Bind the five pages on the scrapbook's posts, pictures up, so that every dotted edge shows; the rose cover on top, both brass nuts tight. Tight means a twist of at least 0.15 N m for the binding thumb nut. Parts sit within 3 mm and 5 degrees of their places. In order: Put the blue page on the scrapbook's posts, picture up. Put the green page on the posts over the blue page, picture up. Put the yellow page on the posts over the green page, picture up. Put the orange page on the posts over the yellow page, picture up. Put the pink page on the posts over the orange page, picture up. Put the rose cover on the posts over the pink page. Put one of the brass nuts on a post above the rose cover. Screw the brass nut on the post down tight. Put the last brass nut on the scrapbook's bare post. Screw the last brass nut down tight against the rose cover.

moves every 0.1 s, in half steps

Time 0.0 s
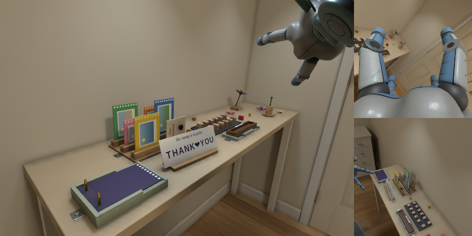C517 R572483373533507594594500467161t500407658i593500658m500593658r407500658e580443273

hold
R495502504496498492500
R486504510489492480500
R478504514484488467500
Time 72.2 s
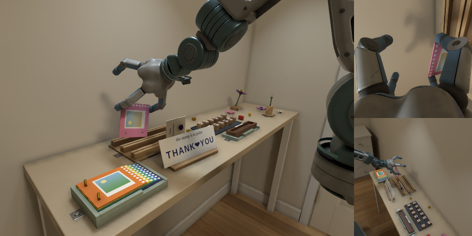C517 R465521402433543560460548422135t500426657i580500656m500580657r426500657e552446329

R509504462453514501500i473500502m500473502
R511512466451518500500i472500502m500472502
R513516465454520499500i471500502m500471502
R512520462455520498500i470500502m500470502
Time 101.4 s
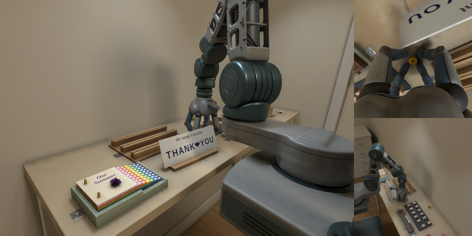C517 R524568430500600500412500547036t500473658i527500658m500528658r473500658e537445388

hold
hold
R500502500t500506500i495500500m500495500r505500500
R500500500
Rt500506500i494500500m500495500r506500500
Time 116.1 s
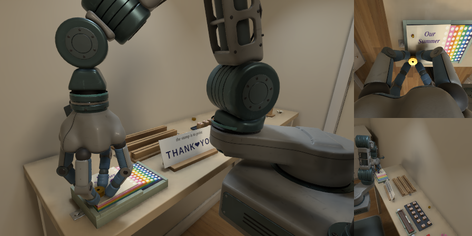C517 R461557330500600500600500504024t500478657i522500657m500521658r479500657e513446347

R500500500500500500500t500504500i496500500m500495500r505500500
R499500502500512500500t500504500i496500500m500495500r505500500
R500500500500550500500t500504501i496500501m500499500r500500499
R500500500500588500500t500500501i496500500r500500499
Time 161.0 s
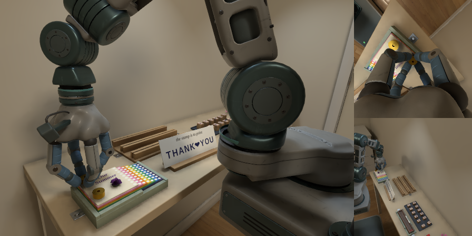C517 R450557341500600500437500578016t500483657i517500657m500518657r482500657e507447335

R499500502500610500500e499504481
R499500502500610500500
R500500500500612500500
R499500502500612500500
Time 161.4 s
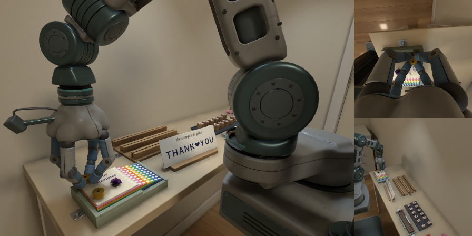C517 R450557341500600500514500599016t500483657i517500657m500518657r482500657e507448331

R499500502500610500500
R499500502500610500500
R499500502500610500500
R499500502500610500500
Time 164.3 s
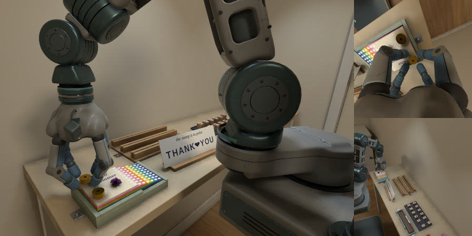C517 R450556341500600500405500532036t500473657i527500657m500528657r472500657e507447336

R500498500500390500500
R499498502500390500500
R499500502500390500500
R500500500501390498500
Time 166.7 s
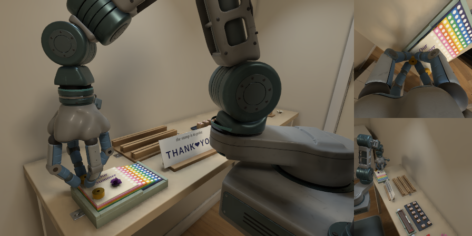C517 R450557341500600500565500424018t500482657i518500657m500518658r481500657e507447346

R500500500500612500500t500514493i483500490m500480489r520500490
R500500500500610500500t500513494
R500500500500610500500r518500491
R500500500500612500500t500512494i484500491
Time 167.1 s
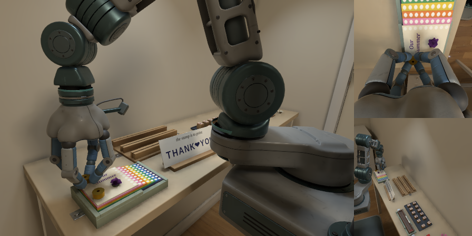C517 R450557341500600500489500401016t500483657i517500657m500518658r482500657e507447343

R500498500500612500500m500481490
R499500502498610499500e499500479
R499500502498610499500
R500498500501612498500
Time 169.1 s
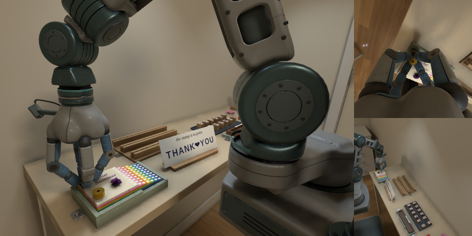C517 R450557341500600500589500546016t500483657i517500657m500517658r482500657e507449329

R501498502500604500500
R499500502500566500500e501506488
hold
R502498501
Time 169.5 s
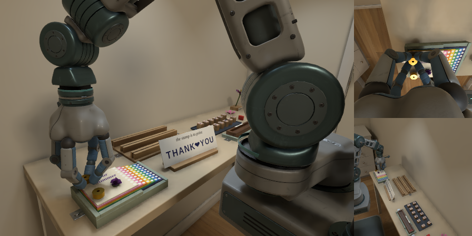C517 R450557341500600500600500497016t500483657i517500657m500517658r482500657e507450327

hold
Rt500509496i487500493m500485492r514500493
R502500501502498501500t500503499i496500498m500495498r505500498
R500500500502496501500t500499500i501500500m500501500r499500500
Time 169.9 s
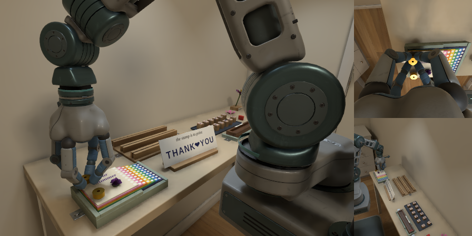C517 R450557341500600500600500498017t500482657i517500657m500518658r482500658e507450327

R500500500500494500500t500497500i503500500m500503500r497500500
R499500502500488500500t500495500i505500500m500505500r495500500
R499498502500452500500t500491499i510500500m500510499r491500499
R500498500500414500500t500493500i507500501m500508500
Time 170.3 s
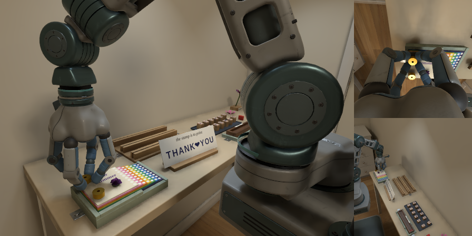C517 R450557341500600500599500515027t500477657i523500657m500523658r477500658e507450327

R500498500500396500500m500505500r495500500
R500496500500390500500m500501500r499500500
R502496501500390500500
R500498500500390500500
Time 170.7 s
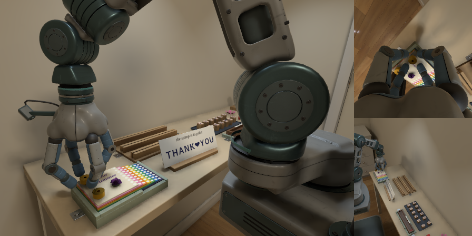C517 R450557341500600500559500581036t500473657i527500658m500528658r472500657e507449329

R500500500500390500500
R500500500500390500500
R500498500500390500500
R500500500500388500500
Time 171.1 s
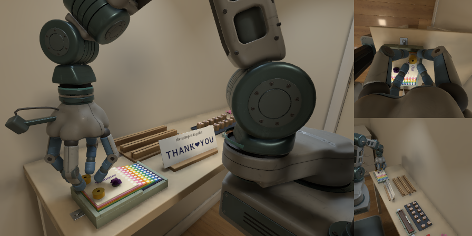C517 R450556341500600500481500598036t500473657i527500658m500528658r473500657e507448332

R500500500500388500500
R500500500500390500500
R502500501501390498500e498500508
R501500502501390498500
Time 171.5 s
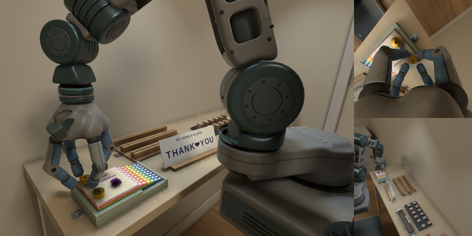C517 R450557341500600500415500553036t500473657i527500658m500528658r473500657e507447335

R500500500500390500500
R499500502498390499500
R500500500500390500500
R500500500500390500500
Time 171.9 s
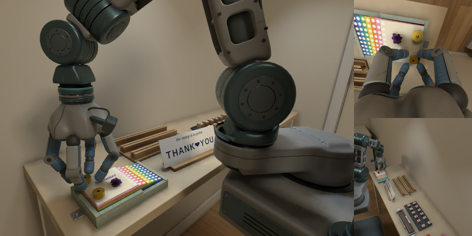C517 R450557341500600500403500474036t500473657i527500658m500528658r473500657e507447338

R500498500500390500500
R500498500500390500500
R500500500500390500500
R500500500500390500500e499500510
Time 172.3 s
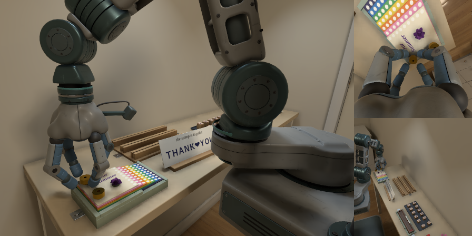C517 R450556341500600500453500412036t500473657i527500658m500528658r473500657e507447342

R500500500500390500500
R501500498500390500500
R502500501500390500500
R501500502500390500500
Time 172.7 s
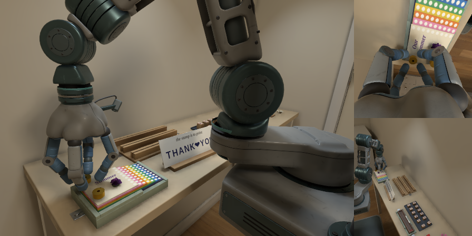C517 R450557341500600500532500405036t500473657i527500658m500528658r473500657e507447345

R500502500500390500500
R500502500500390500500t500505500i494500500m500495500r504500500
R500502500500390500500
R500502500500396500500t500505500i494500500m500495500r504500500
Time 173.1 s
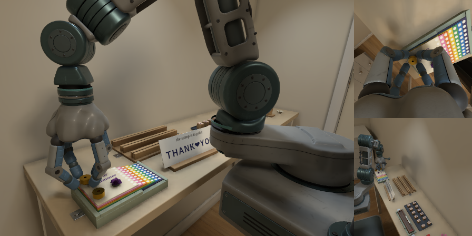C517 R450557341500600501591500459030t500476658i524500658m500525658r475500657e507448349

R500502500500436500500t500505500i494500500m500495500r505500500
Rt500505500i494500500m500495500
R500500500498502501500t500505500i494500500m500495500r505500500
R500500500498514501500t500501500i494500500m500495500r505500500
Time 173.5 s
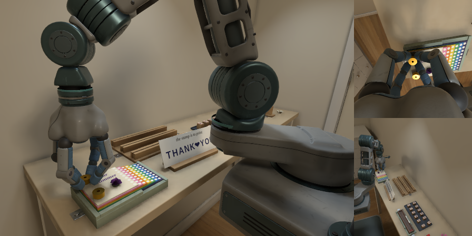C517 R450557341500600500599500486020t500481658i518500658m500520658r479500657e506448350

R500500500500548500500t500502499i497500498m500498499r501500499e500498485
R500500500501586498500t500506497i491500495m500491496r508500496
R500500500500606500500t500511495i484500491m500485492r515500492
R500500500500610500500t500513493i480500489m500481489r518500490
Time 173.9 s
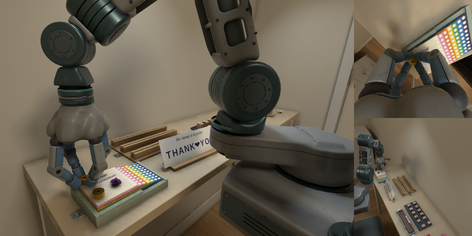C517 R450557341500600500578500437018t500482657i517500658m500518658r480500657e507447347

R500500500500610500500t500512494i481500490m500482490
R500500500500610500500r517500491
R500498500500612500500
R500498500500612500500
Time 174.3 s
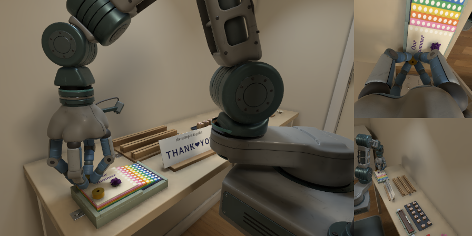C517 R450557341500600500517500401016t500483657i516500658m500518657r481500657e507447344

R500498500500610500500
R499498502500610500500e500500477
R499498502501612498500
R499498502501612498500
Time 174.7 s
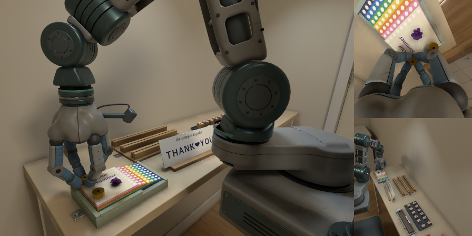C517 R450557340500600500431500427016t500483657i516500658m500518657r481500657e506447340

R499500502500610500500
R499498502502610501500
R499498502500612500500
R499500502500612500500
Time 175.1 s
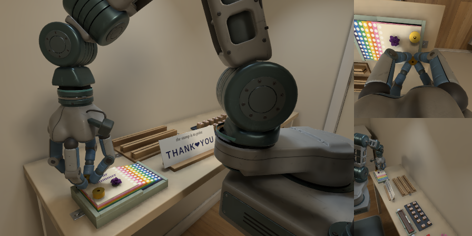C517 R450557340500600500400500490016t500483657i516500658m500518657r481500657e506447337

R499500502500610500500
R501498502500610500500
R501498502500612500500
R501498502500612500500
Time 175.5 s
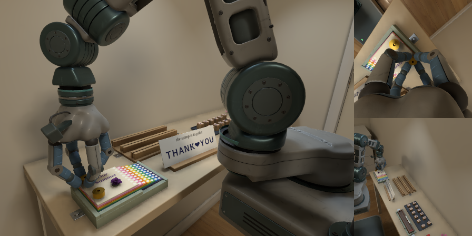C517 R450557340500600499425500566016t500483657i516500658m500518657r481500657e507448334

R501500502500610500500
R501500502500610500500
R501498502501612498500
R504498501501612498500
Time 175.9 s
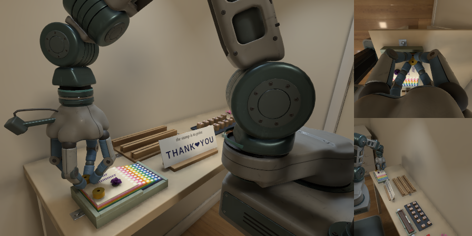C517 R450557341500600500508500600016t500483657i516500658m500518657r481500657e507448332

R504500501500610500500
R502500501500610500500
R502500501500612500500
R502498501500612500500e503506482
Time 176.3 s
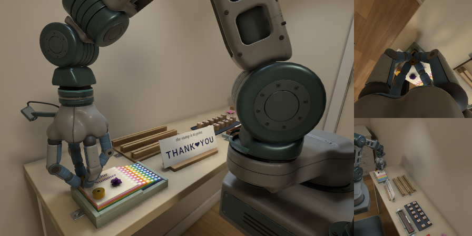C517 R450558341500600500579500562016t500483657i516500658m500518657r481500657e507449330

R502498501500610500500
R502498501500602500500
R502500501500564500500
R500500500500524500500
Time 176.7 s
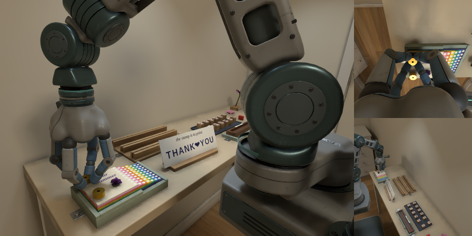C517 R450558341499600500600501498016t500483657i516500658m500518657r481500657e507450327

Rt500509496i484500491m500485492r514500493
R500498500t500507497i487500493m500488494r511500495
hold
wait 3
R500496500
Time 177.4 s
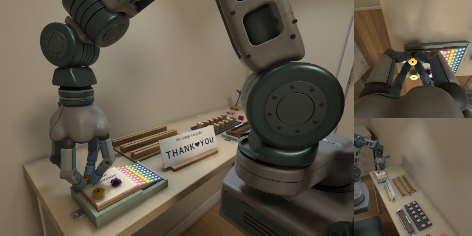C517 R450558341500600500600500497017t500482657i516500658m500518657r481500657e507450327

hold
hold
hold
R502500501500498500500t500504498i493500497m500493497r506500497
Rt500499500i501500500m500499500r500500499
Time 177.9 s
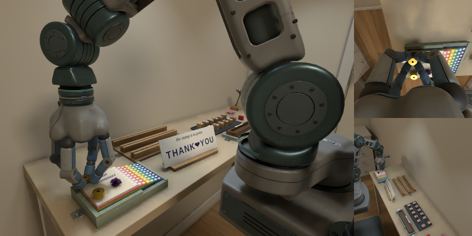C517 R450557341499600500600501497017t500482657i517500658m500518657r481500657e507450327

R500498500500496500500t500498500i502500500m500502500r498500500
R500498500500488500500t500496500i504500500m500504500r496500500
R500498500500452500500t500492499i510500499m500509499r491500500
R499498502501414498500t500493500r493500500
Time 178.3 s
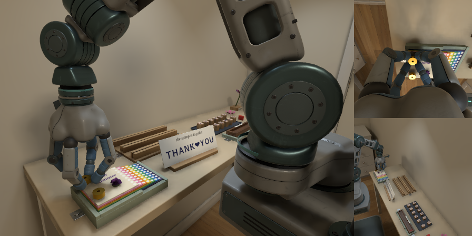C517 R450557341499600500599501513026t500477657i521500658m500522657r476500657e507450327

R499498502500394500500i507500500r496500500
R500498500500390500500m500502500
R501496498500390500500
R501498498500390500500
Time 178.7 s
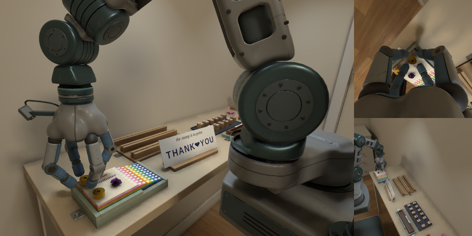C517 R450556341500600500560500580036t500473657i528500658m500528657r472500657e507449330

R500500500500388500500
R500498500500388500500
R500498500500390500500
R502500501500390500500e498500508
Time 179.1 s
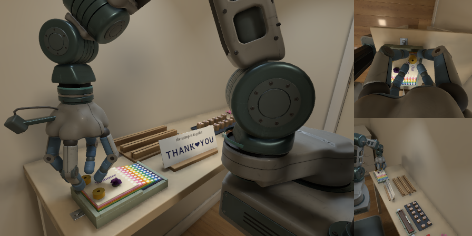C517 R450556341500600500482500598036t500473657i528500658m500528657r472500657e507448332

R500500500500390500500
R500500500500390500500
R499500502501388498500
R501500502501388498500
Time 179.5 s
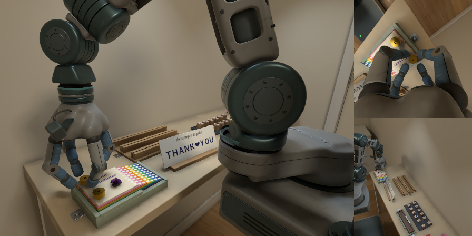C517 R450556341500600500415500553036t500473657i528500658m500528657r472500657e507447335

R502500499500390500500
R500500500500390500500
R500500500500390500500
R500500500500390500500
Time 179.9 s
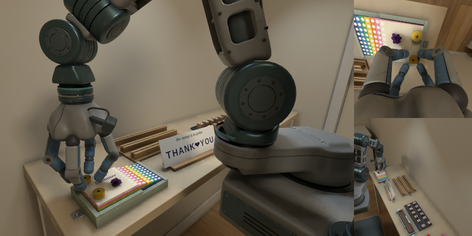C517 R450556341500600500403500474036t500473657i528500658m500528657r472500657e507447338

R500498500500390500500
R500498500500388500500e499500510
R500500500500388500500
R500500500500390500500
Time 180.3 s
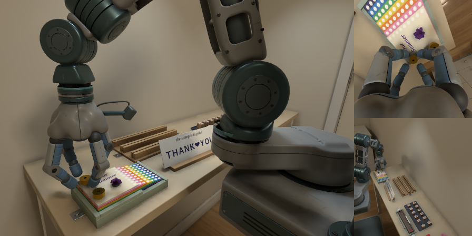C517 R450556341500600500454500411036t500473657i528500658m500528657r472500657e507447341

R502500501501390498500
R502500501500390500500
R500500500500390500500
R500500500500390500500
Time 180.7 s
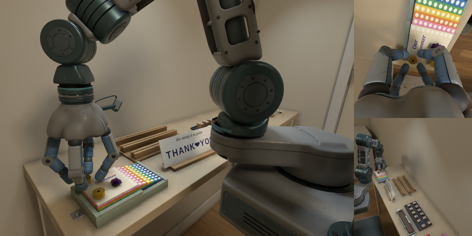C517 R450556341500600500523500403036t500473657i528500658m500528657r472500657e507447345

R500502500500388500500
R500502500500388500500t500505500i495500500m500496500r504500500
R499502502500390500500
R500502500500398500500t500505500i495500500e500502508
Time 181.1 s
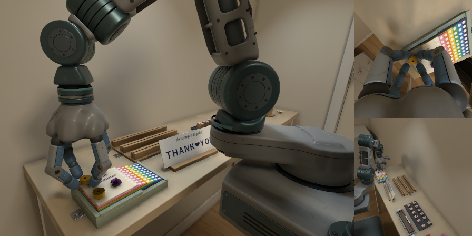C517 R450557341500600501592500460030t500476657i525500658m500525657r475500657e506447349

R500502500500436500500t500505500i495500500m500496500r504500500
R501500498500480500500t500505500i495500500m500496500r504500500
Rt500505500i495500500
R502500501498512499500t500499500i495500500m500496501r504500501
